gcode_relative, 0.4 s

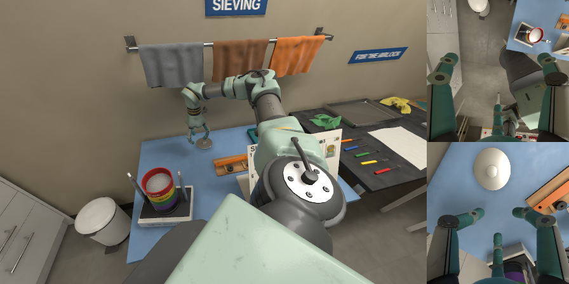R 488 -496 932, -1 0 -100, -91 41 1, 58, tips 0 -36 147, 33 19 147, -33 19 147. L 478 68 1461, 0 0 -100, 0 -100 0, 142, tips 0 82 147, 71 -41 147, -71 -41 147. Base. Head -54 44. Camera 74 -70 1470, 42 -58 -70, -81 -59 0

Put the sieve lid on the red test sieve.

T1 G91 G1 X16.3 Y-51.8 Z-49.8 A0.2 B-0.2 C-5.7 S47.5
T1 M100 (thumb) 0.0 3.0 -1.0
T1 M100 (index) -4.1 -2.5 -1.0
T1 M100 (middle) 4.6 -2.4 -1.0
T2 G91 G1 X0.3 Y0.1 Z0.1
